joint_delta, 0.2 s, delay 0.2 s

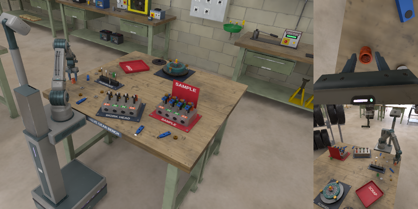R joints -38 36 4 95 -3 50 20, 468 354 1004, -1 -1 -100, 40 -92 0, 49. Torso joints 589. Base. Camera -781 -1297 2050, 72 42 -55, 54 -84 6

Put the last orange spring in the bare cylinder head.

R500500501502499498497474 B500500500
